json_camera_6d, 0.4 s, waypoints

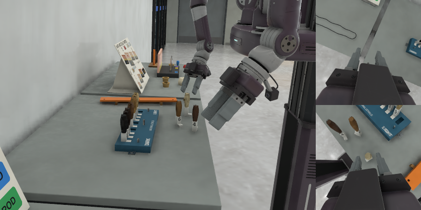R 137 -66 1448, -35 90 -24, -83 -18 53, 46. L 124 30 743, -63 76 12, -18 -30 94, 46. Base. Camera 474, 3 -96 -29
{"right": {"position": [0.137, -0.066, 1.448], "rotation": [-0.438, -0.389, -0.810, -0.826, -0.181, 0.534], "gripper": 0.046}, "left": {"position": [0.124, 0.030, 0.743], "rotation": [-0.751, -0.573, -0.328, -0.181, -0.299, 0.937], "gripper": 0.046}, "base": [0.000, 0.000, 0.000]}

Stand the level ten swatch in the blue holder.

{"right": {"position": [0.127, -0.038, 1.444], "rotation": [-0.440, -0.387, -0.810, -0.825, -0.183, 0.535], "gripper": 0.046}, "left": {"position": [0.123, 0.030, 0.743], "rotation": [-0.752, -0.572, -0.328, -0.181, -0.299, 0.937], "gripper": 0.046}, "base": [0.000, 0.000, 0.000]}
